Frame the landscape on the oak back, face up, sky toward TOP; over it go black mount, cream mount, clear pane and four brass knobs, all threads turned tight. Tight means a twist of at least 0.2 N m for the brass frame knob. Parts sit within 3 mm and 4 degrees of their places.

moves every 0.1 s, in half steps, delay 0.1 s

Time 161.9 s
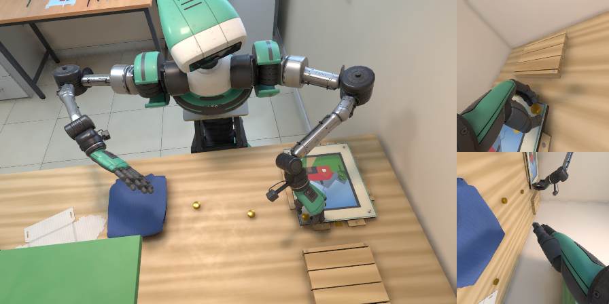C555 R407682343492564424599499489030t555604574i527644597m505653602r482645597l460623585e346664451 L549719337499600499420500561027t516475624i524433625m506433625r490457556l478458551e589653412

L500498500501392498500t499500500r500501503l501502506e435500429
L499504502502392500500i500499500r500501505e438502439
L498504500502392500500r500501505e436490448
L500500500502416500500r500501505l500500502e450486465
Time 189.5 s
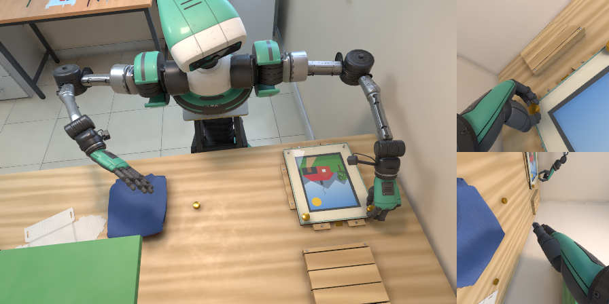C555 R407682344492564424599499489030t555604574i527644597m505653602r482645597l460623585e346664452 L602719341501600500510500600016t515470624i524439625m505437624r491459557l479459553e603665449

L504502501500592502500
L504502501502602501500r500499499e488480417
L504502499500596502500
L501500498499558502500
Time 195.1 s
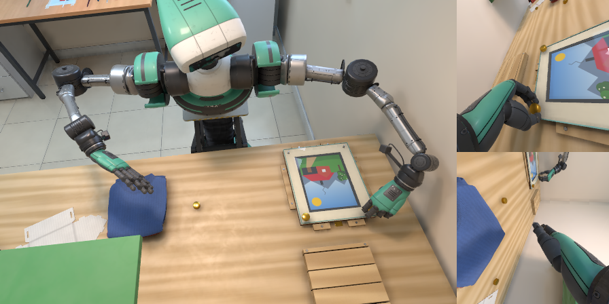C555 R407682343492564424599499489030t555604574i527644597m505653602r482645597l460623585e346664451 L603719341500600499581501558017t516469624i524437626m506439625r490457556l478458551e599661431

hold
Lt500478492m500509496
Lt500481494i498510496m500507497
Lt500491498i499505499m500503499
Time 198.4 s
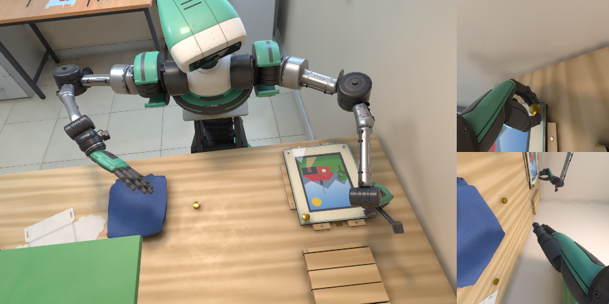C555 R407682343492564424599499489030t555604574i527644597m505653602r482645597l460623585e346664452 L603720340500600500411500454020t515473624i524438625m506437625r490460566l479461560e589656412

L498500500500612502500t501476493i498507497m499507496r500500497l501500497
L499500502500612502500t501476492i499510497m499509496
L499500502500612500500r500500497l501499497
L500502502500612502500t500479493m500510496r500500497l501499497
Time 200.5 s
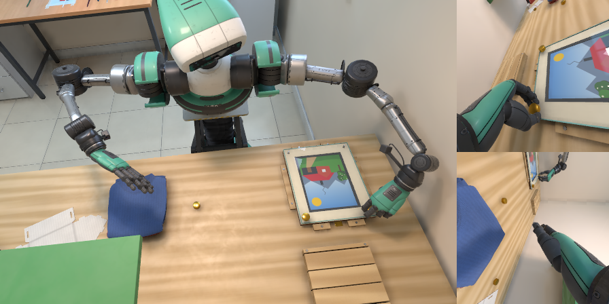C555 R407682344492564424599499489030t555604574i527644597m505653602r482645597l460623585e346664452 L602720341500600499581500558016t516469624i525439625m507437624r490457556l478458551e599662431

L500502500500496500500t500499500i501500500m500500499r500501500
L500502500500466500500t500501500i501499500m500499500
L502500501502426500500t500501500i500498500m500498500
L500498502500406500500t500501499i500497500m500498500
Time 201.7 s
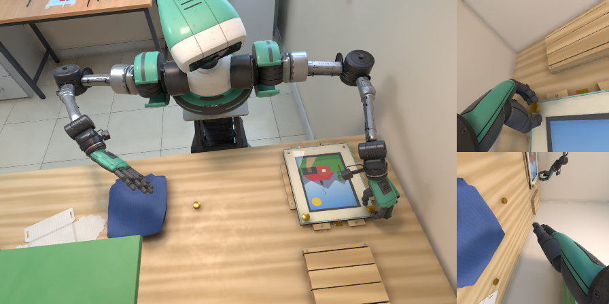C555 R407682344492564424599499489030t555604574i527644597m505653602r482645597l460623585e346664451 L602719341499600499447500585028t516475624i524431625m507432625r490459561l478460555e603665448

L501498498501388498500r500500502l500500502
L504496499500386498500r500500502e476464401
L502502501501386498500r500500502
L504498499501386498500l500500501
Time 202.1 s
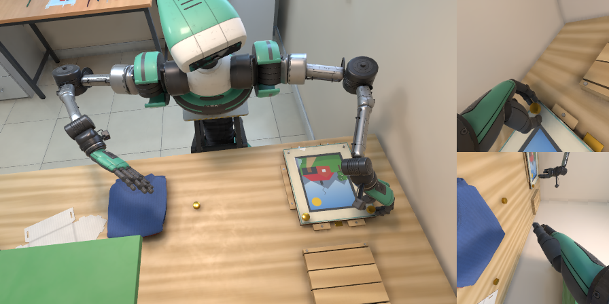C555 R407682344492564424599499489030t555604574i527644597m505653602r482645597l460623585e346664451 L602719341500600498402500521029t515475624i524431625m506431625r490460565l478460558e599659432

L502498500502386500500
L500502502502392500500e447496410
L499502502502428500500l501501501
hold
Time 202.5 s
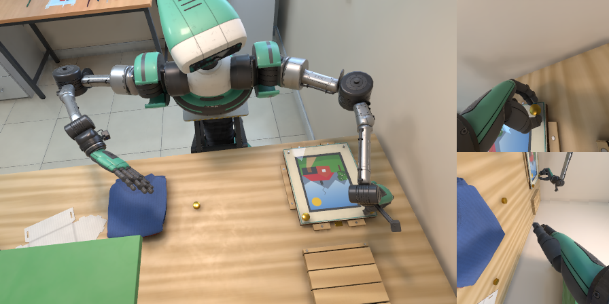C555 R407682343492564424599499489030t555604574i527644597m505653602r482645597l460623585e346665451 L603720340500600499415500447029t515475624i524431625m506431625r490460566l478460559e590657413

hold
L500500500500500500500
hold
Lt500498500i500502500m500501500
Lt500495500i500504500m500504500
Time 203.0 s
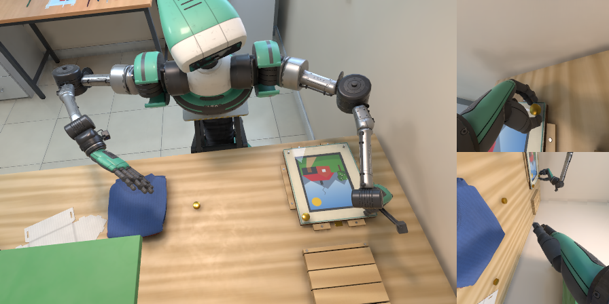C555 R407682343492564424599499489030t555604574i527644597m505653602r482645597l460623585e346664451 L603720341500600500419500442029t515475624i524431625m506431625r490460566l479461559e588657410

L500498500500502500500i500504500
Lt500496500i500504500m500504500
L500500502500506500500t500501500i500504500m500504500
L500500502500540500500i500504500m500504500
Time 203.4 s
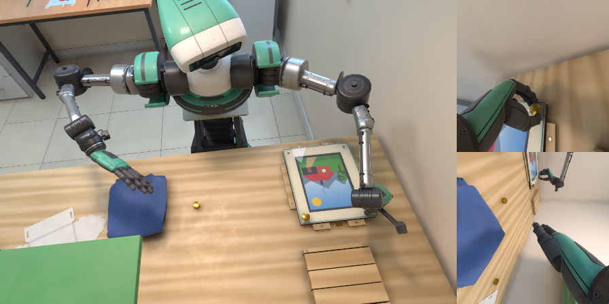C555 R407682343492564424599499489030t555604574i527644597m505653602r482645597l460623585e346664451 L603720340500600500418500443021t515472625i524436625m506435625r490460566l479461559e588657410

L500500502500580502500i500505500m500504500
L499500502500604502500i500505500m500499500
L498500500500610500500t500490498i499503499m500502499
L496500499500612500500t501482495i498507497m500506497r500500497l500500498
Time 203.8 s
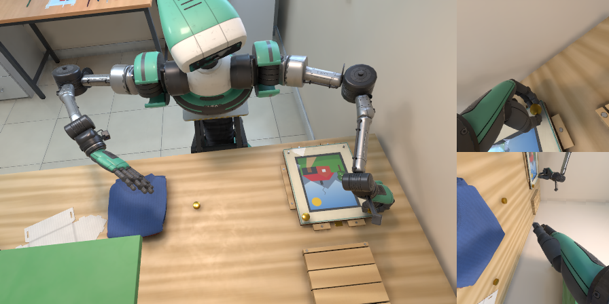C555 R407682343492564424599499489030t555604574i527644597m505653602r482645597l460623585e346664451 L603720341500600500400500497021t515474625i524438626m506437625r490460566l479461559e595657421

L496500501502612501500t502476492i498511495m499510495
L499500502500612502500t501479493m499511496l501500497
L499500502500612502500i498512496r500500497l501499497
L499500502499606502500m500511496
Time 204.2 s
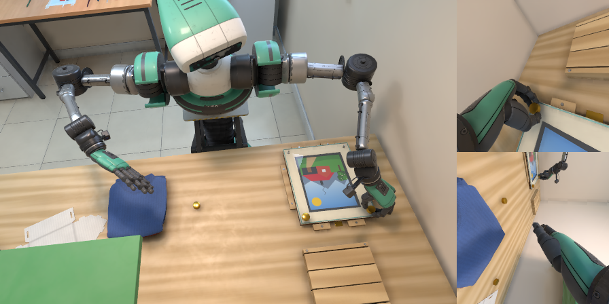C555 R407682343492564424599499489030t555604574i527644597m505653602r482645597l460623585e346664451 L602720341501600500429500571017t516469624i524438625m506437625r490460563l479461557e602662440

L499502502499598502500m500511495r500500497l500500498
L499502502501592504500r500500497l500500498
L499502502503590503500
L499502502500588502500r500499497l500499498
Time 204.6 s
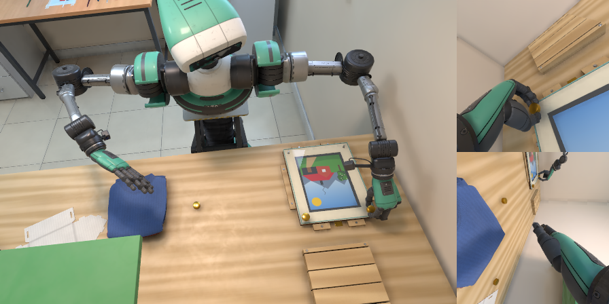C555 R407682343492564424599499489030t555604574i527644597m505653602r482645597l460623585e346664451 L602719341501600500484500599017t516469624i524438625m506437625r491460560l479461554e603665450

L499502502500588502500
L500502502501592504500e497482447
L500502502503600503500r499499499l500499499
L500500502502598501500
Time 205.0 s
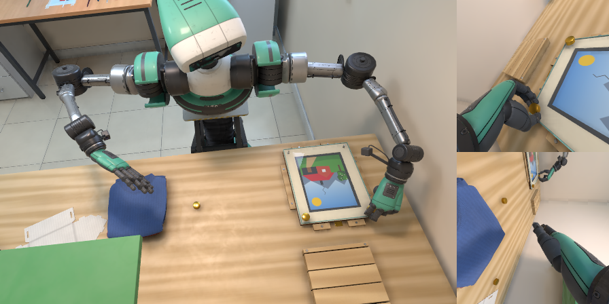C555 R407682343492564424599499489030t555604574i527644597m505653602r482645597l460623585e346664452 L603720341501600499555500584017t515469624i524438625m506437625r491459557l479460552e602664443

L499500502500562502500
L499500502500524502500t500481493r500499499l500499499
hold
hold
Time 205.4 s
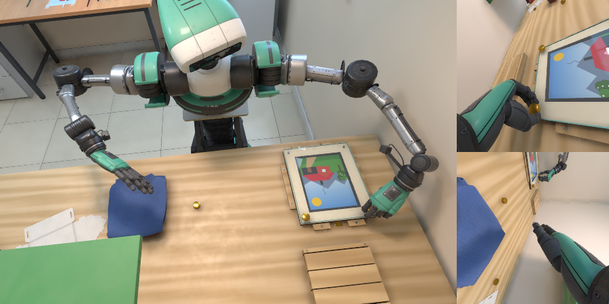C555 R407682343492564424599499489030t555604574i527644597m505653602r482645597l460623585e346664451 L602720341500600499582500558017t515470624i524438625m506438624r490458556l478458551e599662431

L500500502t501486496i499508498m500508497r500499500
L500500502502490500500t501496499i500502499m500502499r499500500
L500500502502452500500t501500500i500499500m500499500r500501500
L500500502500414500500t501501500i500498500m500499500r500501500
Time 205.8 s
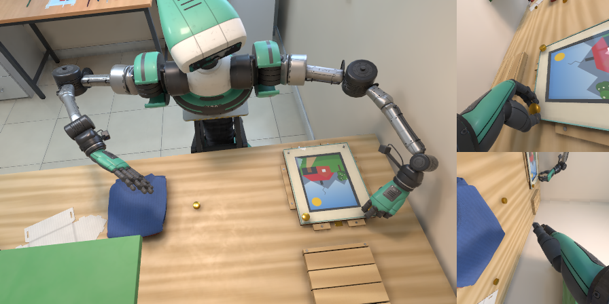C555 R407682343492564424599499489030t555604574i527644597m505653602r482645597l460623585e346664451 L602720341501600500578500562018t514471624i524438625m506437625r490458556l478458551e599662432

L500498502500402500500t501502500i499498500m500498500
L500498500498404500500t500503500i499497500m500499500
L500498498498408500500t500503500i499497500m500498499
L500498500498412500500i500497500
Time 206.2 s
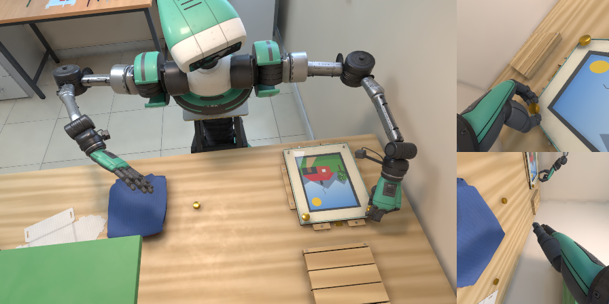C555 R407682343492564424599499489030t555604574i527644597m505653602r482645597l460623585e346664452 L602719341500600500521500598023t515473624i523435625m506434625r490459556l478458551e602664446

L500498500500410498500i500498500
L500498498500408498500i500498500r500500502l500501501
L500498498500404498500
L501498498500396498500t500501500m500500501l500500502e495476446
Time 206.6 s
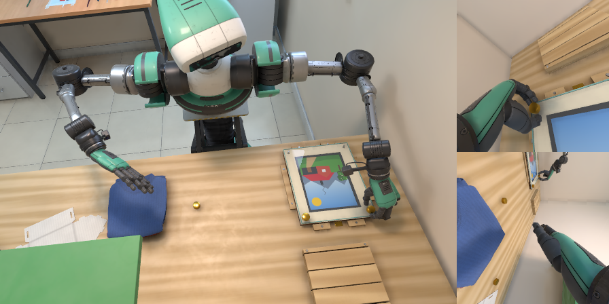C555 R407682344492564424599499489030t555604574i527644597m505653602r482645597l460623585e346664451 L602719341500600500458500591027t515474624i523432625m506432624r490459557l478458551e603665449

Re500500500 L501496498500390498500r500502503l500500503
L501494498500388498500r500501506l500501504e482462408
L502502500501386498500m501499500l501502505
L505492497501386496500r500500504e463468398
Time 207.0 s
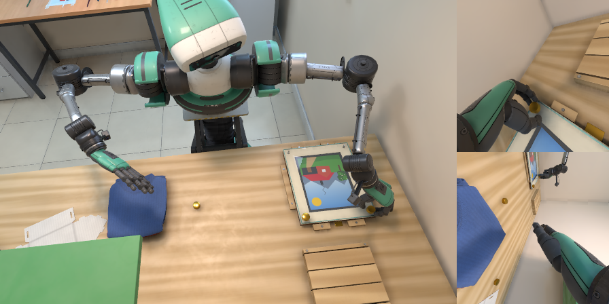C555 R407682344492564424599499489030t555604574i527644597m505653602r482645597l460623585e346664451 L602719341499600499406500535028t515475624i523431625m506432625r490460562l478459555e600661435

L502502501501388498500r500500502l501501503e454480398
L502500501502388500500r500500502
L498500500500400500500
L497502503502440500500l500500501
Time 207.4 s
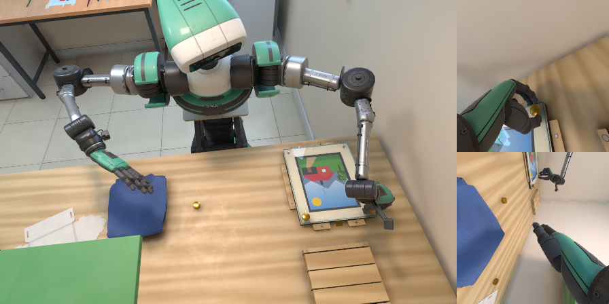C555 R407682343492564423599499489030t555604574i527644597m505653602r482645597l460623585e346665451 L603719340500600499410500457029t515475624i523431625m507431625r490460565l479461559e592656416

hold
hold
L500500500
hold
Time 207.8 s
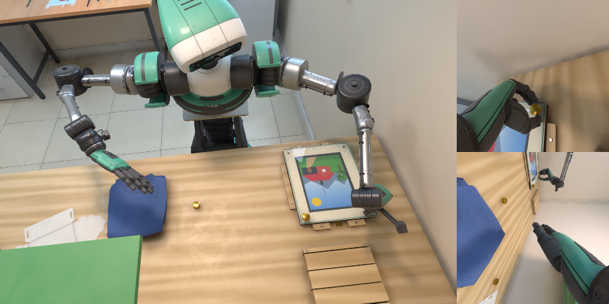C555 R407682343492564424599499489030t555604574i527644597m505653602r482645597l460623585e346664451 L603720341501600500419500442029t515475624i523431625m507431625r490460566l479461559e588657410

Lt500498500i500504500m500504500
Lt500497500i500505500m500505500
hold
L500500502500502500500t500497500i500505500m500505500
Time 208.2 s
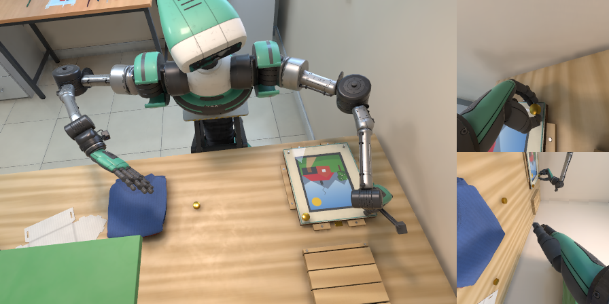C555 R407682343492564424599499489030t555604574i527644597m505653602r482645597l460623585e346665451 L603720340501600500418500442024t515473624i523435625m507435625r490460566l479461559e588657409

Lt500502500i500505500m500505500
L500500500500502500500i500505500m500505500
L500500500500514500500t500498500i500501500m500501500
L500500500500552502500t501488498i499505498m499504498r500500498l500500499
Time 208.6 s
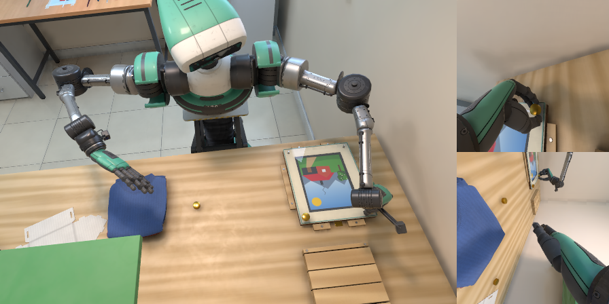C555 R407682343492564424599499489030t555604574i527644597m505653602r482645597l460623585e346664451 L603720341501600500417501444021t515475624i524439626m507439626r490460566l479461559e588657410

L498500500500588502500t502479495i499509497m499508496r500500497l501500497e542494570
L498498500500606502500t502478493i498511495m499509495
L498500500500610502500t501481494i498511496r500500497
L498500500500612502500t501480493i498512495m500509496r500500497l501500498e537520600
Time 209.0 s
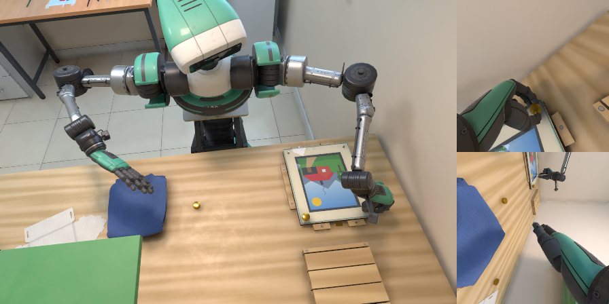C555 R407682343492564424599499489030t555604574i527644597m505653602r482645597l460623585e346665451 L603720341500600500400500503017t516471624i524438625m506439625r490460563l479461557e595657422

L498500500500612500500l500500498
L497502503500612500500r500500497l500500498
L497502503500610502500l500500498
L499502502501604504500t500482494i498513496r500499497l500499498
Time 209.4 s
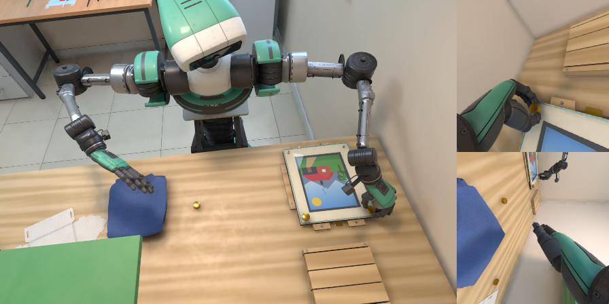C555 R407682344492564424599499489030t555604574i527644597m505653602r482645597l460623585e346664452 L602720341501600500434501575017t516470624i524437625m506439625r490460560l479461555e602662441

L499502502501596504500
L499502502500592502500
L499502502500588502500r499499499l500499498
L499502502501588504500
